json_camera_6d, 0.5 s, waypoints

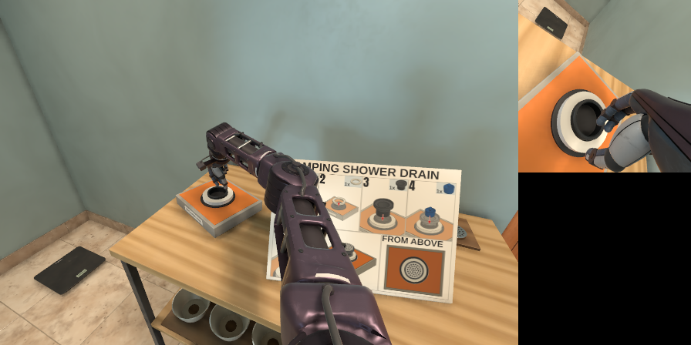R -120 37 771, 25 84 49, -59 -26 76, 30, tips 13 18 105, 20 60 105, 5 61 105, -8 34 55, -18 33 50. Base. Head -62 29. Camera 524, 0 -87 -49
{"arm": {"position": [-0.120, 0.037, 0.771], "rotation": [-0.764, 0.482, -0.429, -0.594, -0.265, 0.760], "gripper": 0.030, "thumb": [0.013, 0.018, 0.105], "index": [0.020, 0.060, 0.105], "middle": [0.005, 0.061, 0.105], "ring": [-0.008, 0.034, 0.055], "little": [-0.018, 0.033, 0.050]}, "base": [0.000, 0.000, 0.000], "head": [-1.086, 0.509]}

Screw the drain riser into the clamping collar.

{"arm": {"position": [-0.133, 0.011, 0.758], "rotation": [-0.760, 0.470, -0.449, -0.621, -0.320, 0.716], "gripper": 0.068, "thumb": [0.012, -0.005, 0.105], "index": [0.020, 0.083, 0.105], "middle": [0.005, 0.084, 0.105], "ring": [-0.008, 0.034, 0.056], "little": [-0.018, 0.033, 0.050]}, "base": [0.000, 0.000, 0.000], "head": [-1.086, 0.509]}
